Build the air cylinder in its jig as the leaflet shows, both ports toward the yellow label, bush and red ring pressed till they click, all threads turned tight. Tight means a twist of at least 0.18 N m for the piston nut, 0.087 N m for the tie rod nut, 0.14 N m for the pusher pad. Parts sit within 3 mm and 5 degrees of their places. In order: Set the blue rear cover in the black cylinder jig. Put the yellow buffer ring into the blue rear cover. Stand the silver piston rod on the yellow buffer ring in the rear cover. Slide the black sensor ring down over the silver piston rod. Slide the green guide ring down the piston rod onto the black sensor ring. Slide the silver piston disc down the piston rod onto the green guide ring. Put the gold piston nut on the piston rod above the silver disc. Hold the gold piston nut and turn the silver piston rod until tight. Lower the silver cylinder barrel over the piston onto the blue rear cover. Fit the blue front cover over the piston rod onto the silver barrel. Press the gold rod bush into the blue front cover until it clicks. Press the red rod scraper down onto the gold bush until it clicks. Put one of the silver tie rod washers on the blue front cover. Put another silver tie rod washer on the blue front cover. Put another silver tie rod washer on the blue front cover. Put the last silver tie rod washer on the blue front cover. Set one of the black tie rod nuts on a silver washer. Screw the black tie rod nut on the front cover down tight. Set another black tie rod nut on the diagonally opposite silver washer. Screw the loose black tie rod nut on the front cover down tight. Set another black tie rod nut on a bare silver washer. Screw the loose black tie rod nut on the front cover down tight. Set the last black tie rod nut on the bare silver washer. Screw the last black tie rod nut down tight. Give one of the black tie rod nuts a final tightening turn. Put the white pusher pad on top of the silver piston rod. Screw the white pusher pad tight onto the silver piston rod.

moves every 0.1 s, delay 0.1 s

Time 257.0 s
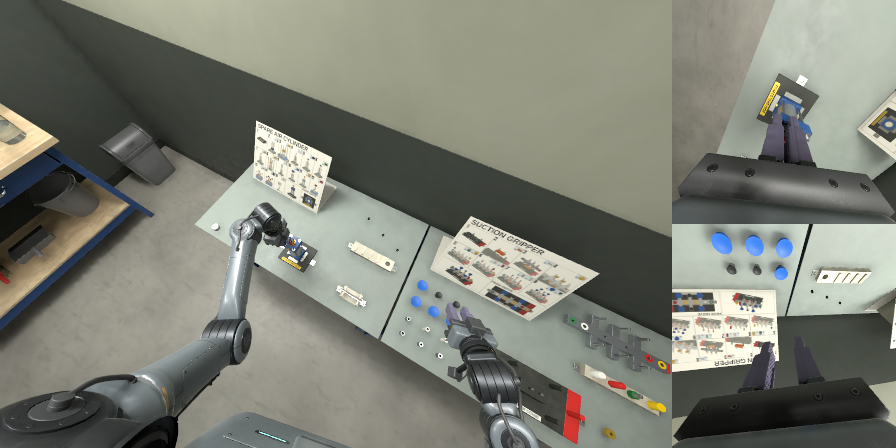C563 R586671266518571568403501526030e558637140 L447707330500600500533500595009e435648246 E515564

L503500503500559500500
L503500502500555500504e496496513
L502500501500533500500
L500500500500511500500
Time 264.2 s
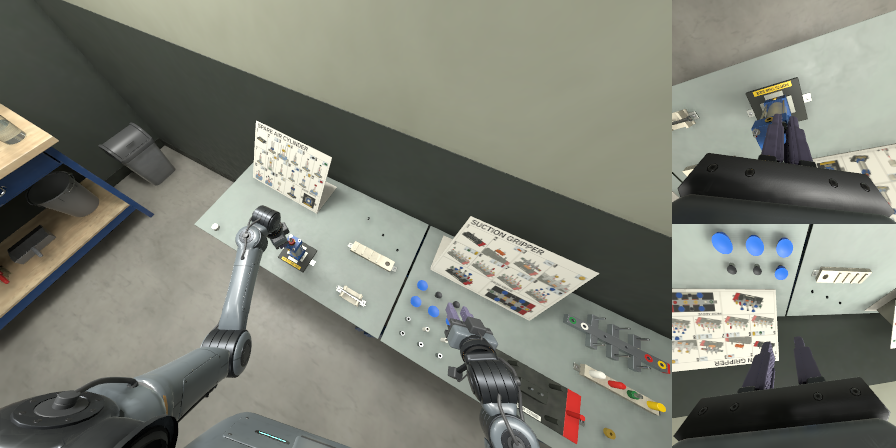C563 R586671266518571568403501526030e558637140 L447708329501600500456500590009e436650240 E515564

L499500505500558501500
L500500505500558500500
L501500505500558500500
L502500504500558500500
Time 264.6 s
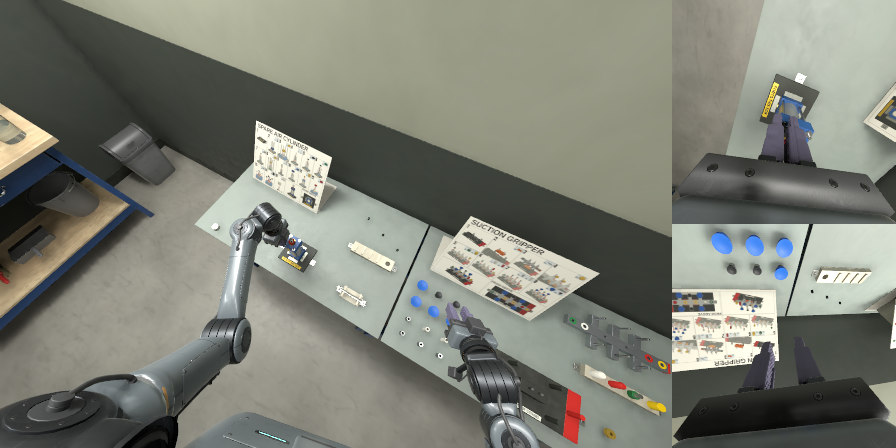C563 R586671266518571568403501526030e558637140 L447708331500600500543500590009e435648246 E515564

L502500504500559500500e496495515
L503500503500555500500e495495514
L502500502500533500500
L500500501500511500500
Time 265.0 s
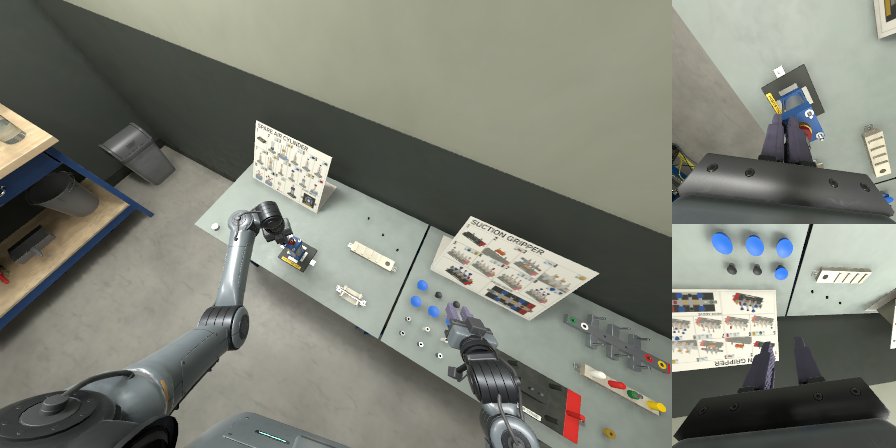C563 R586671266518571568403501526030e558637140 L448708332500600500595500530009e434646253 E515564

hold
hold
hold
L500500500500500500504
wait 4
